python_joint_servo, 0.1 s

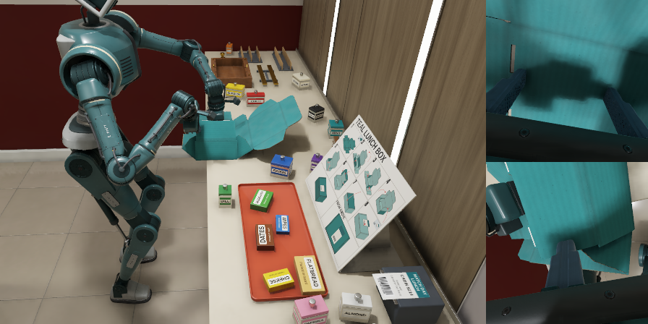R joints 17 37 -24 130 63 -87 57, 368 -106 933, 19 56 -80, -4 -81 -58, 0. L joints 71 17 -93 89 65 -79 74, 458 18 836, 12 0 -99, -2 -100 0, 99. Torso joints 418. Base. Camera 424 -1436 1678, 7 83 -56, 100 -7 2
right.servo_j([0.302, 0.646, -0.422, 2.265, 1.096, -1.521, 0.998])
right.gripper.move(0.000)
left.servo_j([1.241, 0.291, -1.628, 1.553, 1.141, -1.384, 1.294])
left.gripper.move(0.099)
torso.move(0.418)
base.move(0.000, 0.000, 0.000)

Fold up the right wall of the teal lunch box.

right.servo_j([0.304, 0.651, -0.414, 2.263, 1.108, -1.521, 0.995])
left.servo_j([1.225, 0.293, -1.642, 1.545, 1.130, -1.360, 1.269])
